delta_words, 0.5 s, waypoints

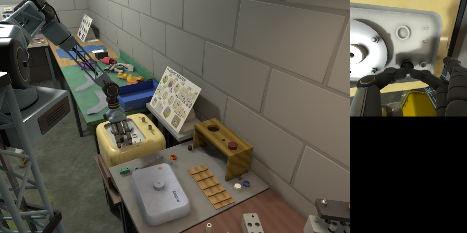R -305 842 1169, 9 99 -14, 45 -17 -88, 6, tips 0 -17 158, 30 95 176, 0 12 160, -30 94 177. Camera 878, 0 52 85, 100 0 0

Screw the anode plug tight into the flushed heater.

R left 1 down 2 near 1 cw 50 close 6t500504498i500500500m500494497r500500500
